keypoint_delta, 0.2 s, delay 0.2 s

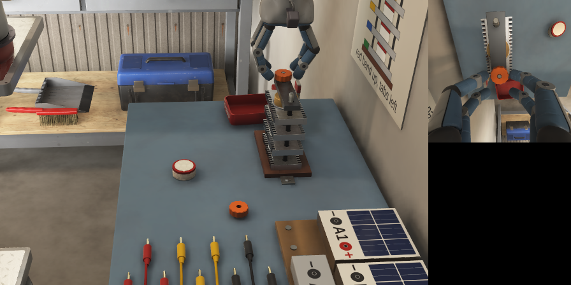R 131 455 962, 1 100 0, -100 1 -4, 35, tips 18 -26 146, 18 25 147, -18 25 146, -18 -25 146. Camera 1455, 1 54 84, 100 -1 0

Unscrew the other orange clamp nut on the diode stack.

R498500500479500501522500499t501503500i500495500m500496500r500504500
